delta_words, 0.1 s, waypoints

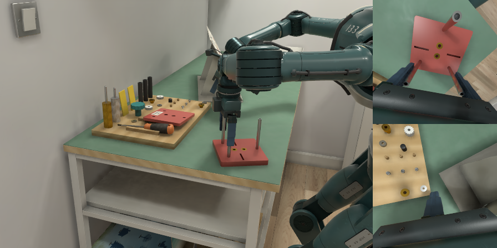R 116 435 1403, -33 88 34, 32 -23 92, 0. L 126 441 979, 0 100 0, 11 0 -99, 100. Base. Camera 1310, 1 39 92, 100 -1 0

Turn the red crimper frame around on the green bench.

R right 1 L right 3 away 9 cw 14 close 10 B500501500
